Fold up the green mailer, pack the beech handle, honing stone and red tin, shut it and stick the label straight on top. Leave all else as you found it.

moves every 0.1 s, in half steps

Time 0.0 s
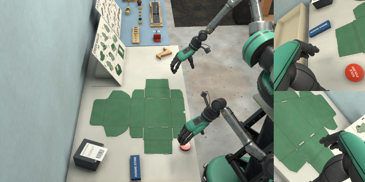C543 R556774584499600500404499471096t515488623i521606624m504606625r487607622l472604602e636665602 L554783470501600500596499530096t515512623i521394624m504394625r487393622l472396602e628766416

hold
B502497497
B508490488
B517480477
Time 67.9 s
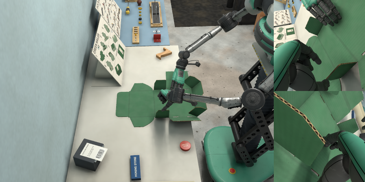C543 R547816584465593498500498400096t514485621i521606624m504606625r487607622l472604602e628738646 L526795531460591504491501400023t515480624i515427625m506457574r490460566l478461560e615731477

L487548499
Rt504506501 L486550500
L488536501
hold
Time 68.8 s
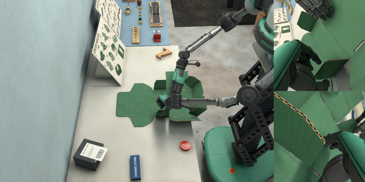C543 R547816584465594498500498400096t514486621i521606624m504606625r487607622l472604602e628738646 L524804531459591504492501400023t515480624i515427625m506457574r490460566l479461560e613732484

hold
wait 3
Lt500498500i500502500
Lt500495500i500504500
R503530505 Li500504500
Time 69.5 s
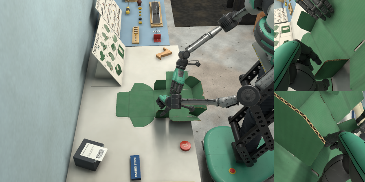C543 R547816584465594498500498400096t514485621i521606624m504606625r487607622l472604602e628738646 L524804531459591504492501400020t515478624i515429625m506457574r490460566l479461560e613732484

Lt500496500i500504500
R503532505502500496500 Lt500497500i500504500
L496504501t500497500i500504500
Lt500497500i500505500
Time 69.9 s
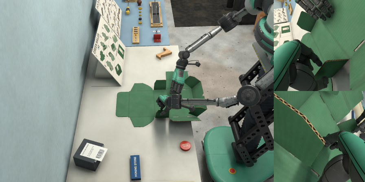C543 R547816584465594497500497400096t514485621i521605624m504606625r487607622l472604602e627738646 L524805531459591504492501400013t515473624i515433625m506457574r490460566l478461560e613732484

L496504501t500497500i500505500
Lt500497500i500505500
Rt505507502 Lt500497500i500505500
Lt500497500i500505500
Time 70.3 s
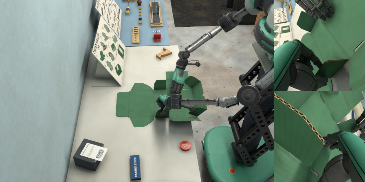C543 R547816584465594497500497400096t514485621i521605624m504606625r487607622l472604602e627738646 L524805531459591504492501400006t515469624i516439626m506457574r490460566l478461560e613732484

Lt500497500i501505500
Lt500497500i501505500
Rt505507501 Lt500496500i501505500
Rt505507502 Li501505500
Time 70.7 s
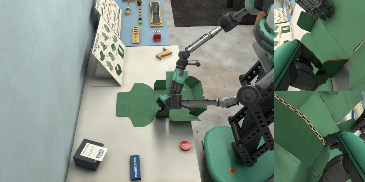C543 R547816584465594497500497400096t513485621i521605624m504606625r487607622l472604602e627738646 L524805531459591504492501400000t515466624i517446626m506457574r490460566l478461560e613732484

Lt500496500
Rt505508502i503486503 Lt500496500i500503499
R503532508 Lt500498499i500505498
Lt500492497i501511496m500500498r500500498l500500498
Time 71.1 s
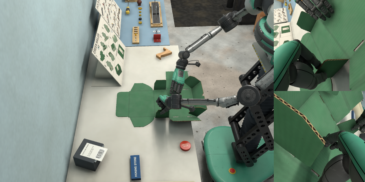C543 R547816584465594497500497400096t513485621i521605624m504606625r487607622l472604602e628738646 L524805531459591504492501400000t515464624i517448626m506457574r490460566l478461560e613732484

Lt501486494i503516493m500500497r500500497l501500497
Lt502484494i503517493m500500497r500500497
Lm500500497r500500497l501499497
Lm500500497r500500497
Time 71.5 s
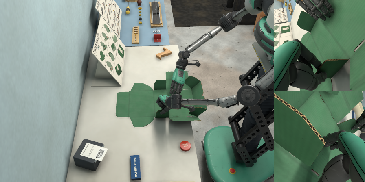C543 R547816584465594498500497400096t513485621i521606624m504606625r487607622l472604602e628738646 L524805531459591504492501400000t516463624i518450625m506457571r490460563l479461557e613732484

Lt501484494m500500497r500500497l500500498
Lm500500497r500500497l500500498
hold
Lm500500497r500499497l500499498
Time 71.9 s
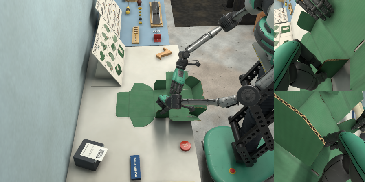C543 R547816584465594498500497400096t513485621i521606624m504606625r487607622l472604602e627738646 L524805531459591504492501400000t516463624i518450625m506457567r490460559l479460554e613732484

L500500500499500498500
L513490501498498494500
L524482503499494491500m500499498r500499499l500499498
L531484503498494489500e518500462
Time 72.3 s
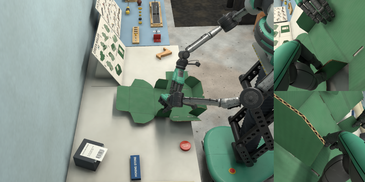C543 R547816584465594497500497400096t513486621i521606624m504606625r487607622l472604602e628738646 L528802531463593502495500400000t516463624i518450625m506456564r490459557l478459551e615733480

L532488505499494488500e517498465
Rt506507502i502485504 L535490506499494488500m500499499r499499499
L535494506499492488500
L535498506501492490500
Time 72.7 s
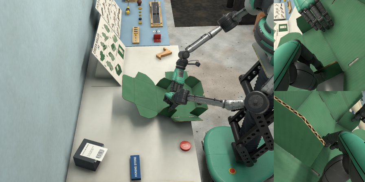C543 R547816584465594497501497400096t513486621i522606624m504606625r487607622l472604602e628738646 L536800532469595499500499400000t514462624i518450625m506455562r490458556l478458551e619733474

L535504506501494490500
Ri501485504 L535508506501494487500
L530514506501494487500t504485495r500499500
L528518506501496490500
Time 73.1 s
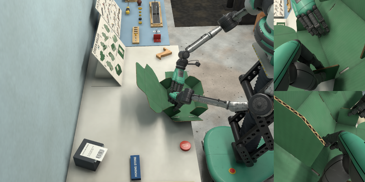C543 R547816584465594497501497400096t513486621i522606624m504606625r487607622l472604602e627738646 L543802532475597499505500400000t514462623i518450625m506455562r490457556l478458551e623734471

Ri500485503 L526520502499498491500
L523522502501500490500
L518524502
L513522501501502494500
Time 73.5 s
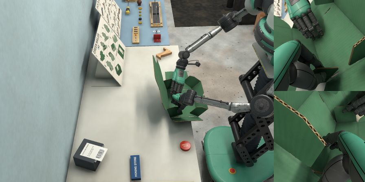C543 R547816584465594497501497400096t512486621i521606624m504606625r487607622l472604602e627738646 L548805533479598499505500400000t514462624i518450625m506455562r490457556l478458551e625735470

Rt507506502 L508520502t505485495
Ri501485504 L506518501499500496500
L504518502
hold
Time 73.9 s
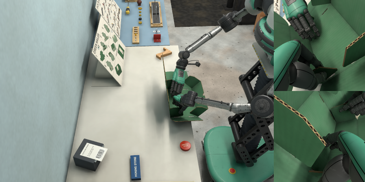C543 R547816584465594497501497400096t512486621i521606624m504606625r487607622l472604602e627738646 L550807533481598499505500400000t515462624i518450625m506455562r490457556l478458551e626735470

Rt508506501 L498510501
hold
hold
Rt507506502
hold
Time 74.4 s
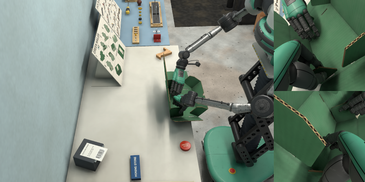C543 R547816584465594497501497400096t512486621i521606624m504606625r487607622l472604602e627738646 L550807533481598499505500400000t515462624i518450625m506455562r490457556l478458551e626735470

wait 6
Ri500485503
hold
R500532507t508506501
hold
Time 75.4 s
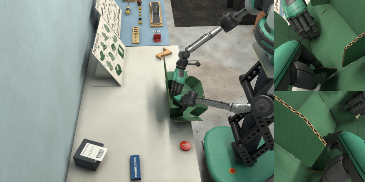C543 R547816584465594497501497400096t512486621i521606624m504606625r487607622l472604602e627738646 L550807533481598499505500400000t515462624i518450625m506455562r490457556l478458551e626735470

Ri501485504
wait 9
Lt505485494i502516493
hold
R501516504502502499500t504516504i500486503m500495500r500495500l500497502
R498486501t503515503i500489502
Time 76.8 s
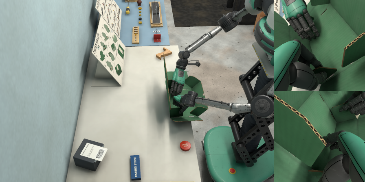C543 R547816584465594497501498400096t512487621i521606624m504605625r488605622l472604603e628738646 L550807533481598499505500400000t516462623i517450625m506455562r490457556l478458551e626735470

R496470505501500497500m500495500r500495500l500497502
R496476512502500492500t501507501i500496500m500495500r500495500l500496502
R500490522504500488500t500504500i500497500m500495500r500495500
R499498524504498485500t500503500i500496500m500495500r500495500l500497501
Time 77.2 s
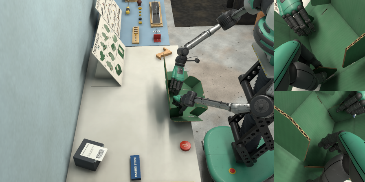C543 R547812587470595499501499400078t515503624i521594626m504598625r488598622l472599605e627736649 L549807533481598499505500400000t516462623i517450625m506455562r490457556l478458551e626735470

R499498520503498486500t500503500i500496500m500495500r500495500
R498500508501500490500t500504500i500497500m500495500r500495500
R498500501501500494500t500504500i500496500m500495500r500495500l500496502
R497500499501500497500t500504500i500496500m500495500r500495500l501491504
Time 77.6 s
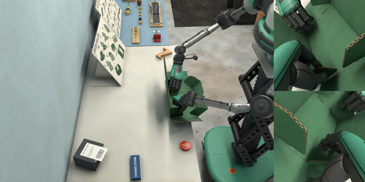C543 R547812589477597500502500400068t515507624i521589626m504592625r488591622l472596606e625735648 L549807533481598499505500400000t516462623i517450625m506455562r490457556l478458551e626735470

R498500501501500497500t500504500i500496500m500495500r500495500l501487503
R500502500501500497500t500504500i500496500m500495500r500495500l500491501
R500502500501500497500t500504500i500496500m500495500r500495500l500496500
Rt500504500i500496500m500495500r500495500l500496500 Lt503485495i503515494
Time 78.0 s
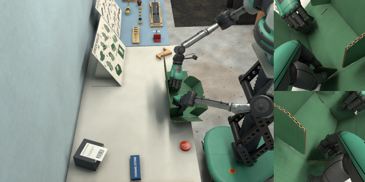C543 R547812589479598500502501400058t515512624i521584626m504585625r488585622l472584609e624735647 L549807533481598499505500400000t516462623i517450625m506455562r490457556l478458551e626735470

Rt500503500i500496500m500495500r500495500l500495500
Rt500503500i500496500m500495500r500495500
R497502499501500497500t500504500i500495500m500495500r500495500l500496500
Ri500495500m500495500r500495500l500495500
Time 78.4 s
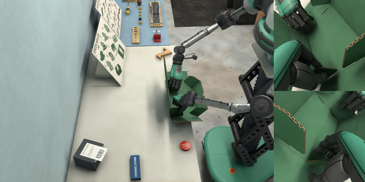C543 R547812589480598500502501400048t515516624i521579626m504579625r488579622l472578609e623735647 L549807533481598499505500400000t516463624i517451625m506455562r490457556l478458551e626735470

Rt500504500i500494500m500495500r500495500l500495500 Lt504483494
Rt500504500i500494500m500495500r500495500l500495500
R500500500499500498500t500504500i500494500m500495500r500495500l500495500
R500502500t500504500i500494500m500495500r500495500l500495500
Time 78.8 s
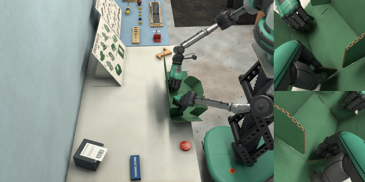C543 R547812589481598500502500400036t515521624i521571626m504572625r488572622l472571609e623735647 L549807533481598499505500400000t516463624i517450625m506455562r490457556l478458551e626735470

R497502499501500497500t500504500i500494500m500495500r500495500l500495500
Rt500504500i500494500m500495500r500495500l500495500
R498502501501500497500t500505500i500494500m500495500r500495500l500495500
R500504500t500505500i500494500m500495500r500495500l500495500
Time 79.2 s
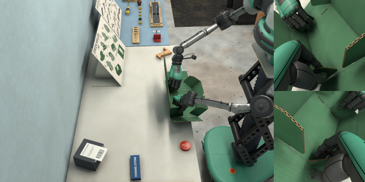C543 R547813589482598500502501400024t515525624i521563626m504566625r488566622l472565609e622735646 L549807533481598499505500400000t516463624i517450625m506455562r490457556l478458551e626735470

R499506498501500497500t500505500i500493500m500495500r500495500l500495500
R497512499499500496500t500505500i500493500m500495500r500495500l500495500
R498514501499500496500t500505500i500493500m500495500r500495500l500495500 Lt503484494
R500512500499500496500t500505500i500493499m500495500r500495500l500494500
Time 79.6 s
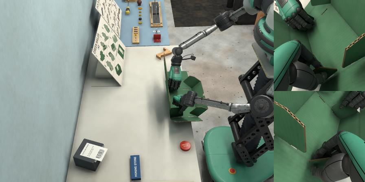C543 R547814589485599500502500400010t515532625i521555626m504559625r488559622l472558609e621735644 L549807533481598499505500400000t516463624i517450625m506455562r490457556l478458551e626735470

R498510501t500505500m500495500r500495500l500495500
R499510503t500505500m500495500r500495500
Rt500506500m500495500r500495500
Rt500504499i500497499m500499499r500494500l501497500
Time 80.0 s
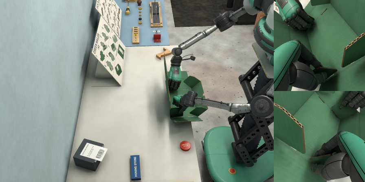C543 R547815588486599499502500400001t515537625i521552626m504553626r488553622l472553609e621735643 L550807533481598499505500400000t515463624i517450625m506455562r490457556l478458551e626735470

Rt501510496i500493497m500499498r500494500l501496500
R501510504t501517492i499489495m500497497r500496498
Rt502519492i499488495r501495497
Rm500497499r501495498
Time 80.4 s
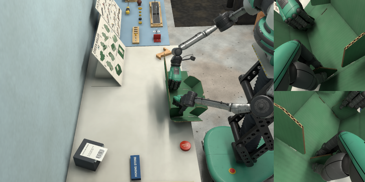C543 R547815588486599499502500400000t516538624i521551625m504552624r487551622l472551610e621735643 L549807533481598499505500400000t515463624i517450625m506455562r490457556l478458551e626735470

R500510507i499490496r501496498
hold
Rr501496498l500498499
R502508506
R503508505502502499500 L500504500500502500500
R508506504502504499500 L503504501
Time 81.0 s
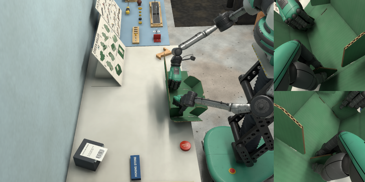C543 R547815588486599500502500400000t515538624i521550625m504552624r488551622l471550609e621735643 L550807533481598499504500400000t515463624i517450625m506455562r490457556l478458551e626735470

R509504503 L503504501499502498500
R508502502 L504502499499502498500
R510500501500504500500 L504502499500502500500
L504502499500502500500
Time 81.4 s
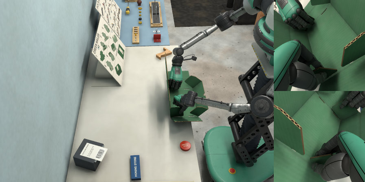C543 R549815589487599500500500400000t516538624i521550625m504551624r488550622l472550609e622736645 L550807533481598500503500400000t515463624i517450625m506455562r490457556l478458551e626735469

hold
hold
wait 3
R503500501
hold
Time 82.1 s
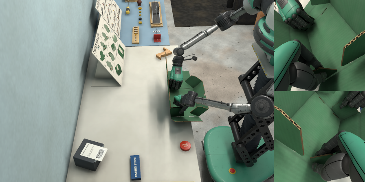C543 R550815589486599500500500400000t516538624i521551625m504551624r488550622l472549609e623736645 L551807533481598500503500400000t515463624i517450625m506455562r490457556l478458551e626735469

hold
Rt500513496i499492497m500499500l502499500
Rt500514495i499491497
Rt501518493i499490496m500498499l501499500 Lt503487496i502511496
R501506502t501519493i500489496 L499504506t501496499i501504499
R502512503i500489495 L499504510t500501500i500499500
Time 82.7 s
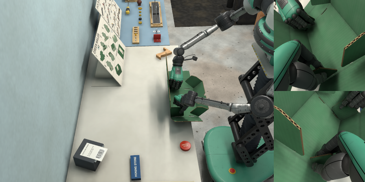C543 R550815588486599500499500400000t516538624i521550626m504551624r488550622l473549609e623736645 L551807533481598499503500400000t515464624i517450625m506455562r490457556l478458551e626735469

R504516507 L499504510t500501500
R507522510 L498504508t500501500i499498501
R508528512 Lt500501499i499496501
R509534513 L498502504t501504500i499491501m500501502r500501501l500501501
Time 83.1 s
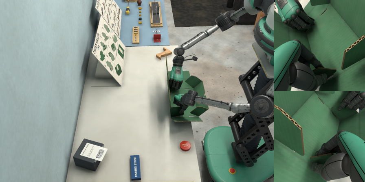C543 R550815588486599499499499400000t516538624i521550625m504551624r488550622l473549609e623736645 L551807534481598499503500400000t514466624i516448626m506455562r490457556l478458551e626736470

R510536515 L498494504t501511500i498484500m500501505r500500503
L498484501501502502500t500515501i498481500m500503505r500502505l501502505
L499470496501504502500m500501506r500501503l501501504
L503458493502506503500t500505500i500494500m500499504r500503504
